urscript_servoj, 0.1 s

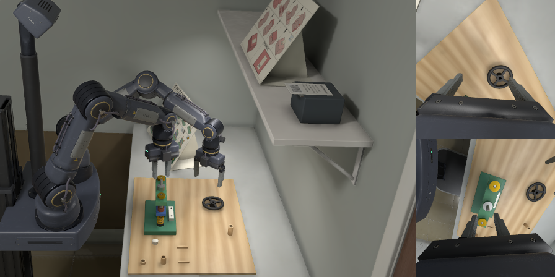R joints -32 28 -1 101 -18 64 109, 405 -40 220, 0 0 -100, 93 38 0, 37. L joints 2 58 24 66 -43 70 -99, 599 116 104, 0 0 -100, 75 -66 0, 105. Torso joints 521. Base. Camera 354 -1588 1190, 12 88 -47, 99 -9 8
servoj([-0.5663, 0.4837, -0.0212, 1.7550, -0.3222, 1.1102, 1.9019]) # right
rq_move(169) # right
servoj([0.0302, 1.0176, 0.4184, 1.1479, -0.7505, 1.2170, -1.7334]) # left
rq_move(11) # left
set_torso([0.521])
set_base([0.000, 0.000, 0.0000])

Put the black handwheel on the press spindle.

servoj([-0.5225, 0.3942, -0.0299, 1.8074, -0.3272, 1.1318, 1.8193]) # right
servoj([-0.0487, 1.1298, 0.3770, 1.0294, -0.7347, 1.2118, -1.5630]) # left
set_base([0.000, 0.000, 0.0001])
